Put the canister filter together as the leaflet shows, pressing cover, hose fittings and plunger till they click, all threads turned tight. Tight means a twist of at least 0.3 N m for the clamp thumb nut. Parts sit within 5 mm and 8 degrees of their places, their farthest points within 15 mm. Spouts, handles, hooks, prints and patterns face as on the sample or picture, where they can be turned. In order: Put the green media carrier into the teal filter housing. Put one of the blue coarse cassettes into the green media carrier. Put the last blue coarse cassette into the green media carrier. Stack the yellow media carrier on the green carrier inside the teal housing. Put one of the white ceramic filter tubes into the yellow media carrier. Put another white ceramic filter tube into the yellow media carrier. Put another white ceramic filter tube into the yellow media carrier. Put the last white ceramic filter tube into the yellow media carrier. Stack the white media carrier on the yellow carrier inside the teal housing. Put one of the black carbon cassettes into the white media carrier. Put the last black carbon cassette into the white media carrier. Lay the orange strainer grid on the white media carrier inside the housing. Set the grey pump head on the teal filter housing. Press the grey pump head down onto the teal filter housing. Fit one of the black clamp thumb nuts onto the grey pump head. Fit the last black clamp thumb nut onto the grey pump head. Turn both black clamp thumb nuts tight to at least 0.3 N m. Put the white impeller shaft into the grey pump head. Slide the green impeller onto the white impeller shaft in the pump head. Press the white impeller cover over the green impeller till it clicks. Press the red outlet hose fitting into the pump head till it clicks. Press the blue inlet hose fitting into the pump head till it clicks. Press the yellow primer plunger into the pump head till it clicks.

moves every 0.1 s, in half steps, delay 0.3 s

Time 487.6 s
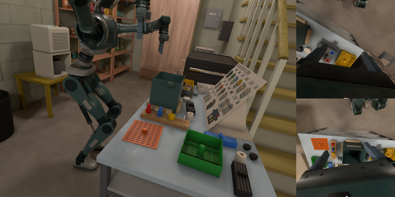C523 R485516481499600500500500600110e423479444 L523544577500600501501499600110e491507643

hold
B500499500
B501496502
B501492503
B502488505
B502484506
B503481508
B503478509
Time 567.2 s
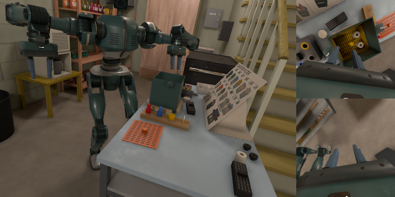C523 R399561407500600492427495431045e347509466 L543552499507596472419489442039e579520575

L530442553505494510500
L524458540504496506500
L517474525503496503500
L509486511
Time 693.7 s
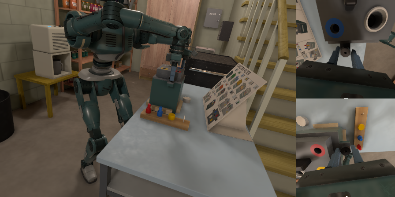C523 R532558458500600500498500400036e460496436 L549559510500600500411500545035e563522582

R500500500500382500500 L500500500500382500500
R500500500500384500500 L500500500498382499500
R500500500500382500500 L500500500500382500500
R499500502500382500500e500504500 L500500500500382500500
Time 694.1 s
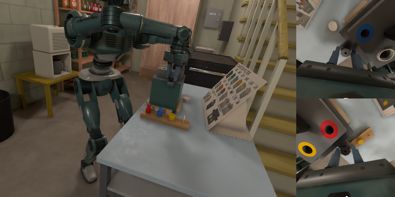C523 R532558458500600500577501436036e460499435 L549559510500600500409500459035e563522582

R500502500498382499500 L500500500500382500500e500494500
R500500500500382500500 L500498500500382500500
R500500500499390502483 L500500500500390500483
R501500498500432500500 L500502500500432500500
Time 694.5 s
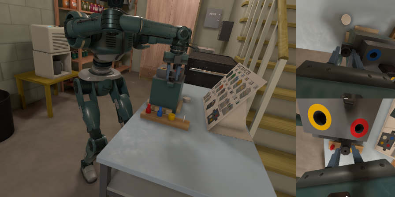C523 R532559458500600500598500519036e461502434 L549559510501600500475500403035e563522583

R500500500500476500500 L500500500500476500500
R500500500500496500500
hold
hold
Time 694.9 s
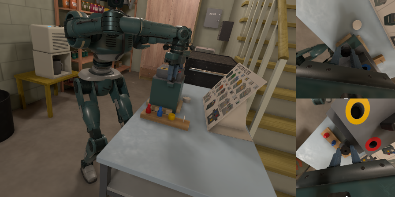C523 R532558457500600500569500573028e461503434 L549559510501600500536500407028e563521583

R500500500500550500500 L500500500500550500500
R500500500500600500500 L500500500500598500500
R500500500500616500500 L500500500500616500500
R500500500500616500500 L500500500500618500500
R502500501500618500500 L500500500500618500500e500496500
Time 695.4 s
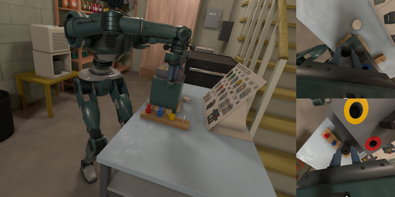C523 R532558457499600500578501563028e461503434 L549559510501600500523500403027e563521583

R502500501500618500500 L498500499500618500500
R502500501500618500500 L498500499500618500500
R502500501500618500500e498482506 L498500499500618500500
R502500501500618500500 L498500499500618500500
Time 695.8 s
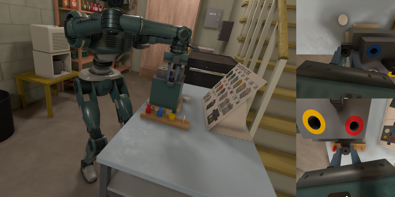C523 R532559457499600500598501480028e461501435 L549559510500600500440500420027e563521583

R503500499500618500500 L498500499500618500500
R503500499500618500500 L497500501500618500500
R503500499500618500500 L497500501500618500500
R503500499500618500500 L497500501500618500500e500496500
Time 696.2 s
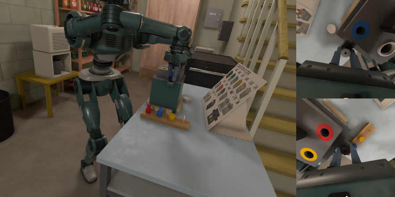C523 R531559457499600500556501417028e460498436 L549559510500600500401500485027e563522582

R503500499500618500500e500478511 L497500501500618500500
R503500497498618499500 L497500501500618500500
R503500497498618499500 L497500501500618500500
R501500496500618500500 L499500502500618500500
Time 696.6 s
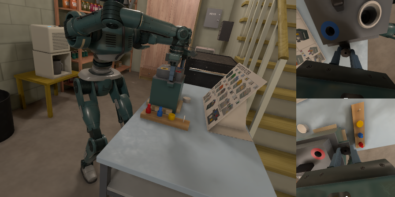C523 R531559458499600501461500408028e460495437 L549559510500600500434500575027e563522582

R501500496500618500500 L499500502500620500500
R501500496498618499500 L499500502500620500500
R501500498498618499500 L499500502500618500500
R501500498500618500500 L499500502500618500500
